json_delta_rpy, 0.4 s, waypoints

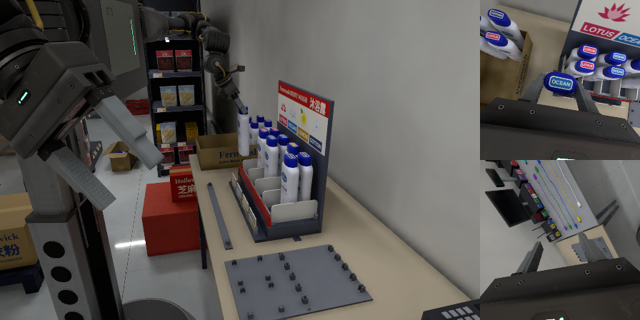R 312 -562 475, 63 -14 -77, -75 16 -64, 70. L 434 400 321, 51 11 -85, 21 -98 -1, 57. Base. Camera 430 -843 607, -1 93 -38, 100 0 -1

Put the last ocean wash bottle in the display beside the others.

{"right": {"position": {"x": -0.1, "y": -1.2, "z": -0.8}, "rotation": {"roll": 0.1, "pitch": 0.0, "yaw": 0.1}}, "left": {"position": {"x": 51.5, "y": -161.4, "z": -2.7}, "rotation": {"roll": -0.1, "pitch": -0.2, "yaw": 0.7}, "grip": 0.43}}
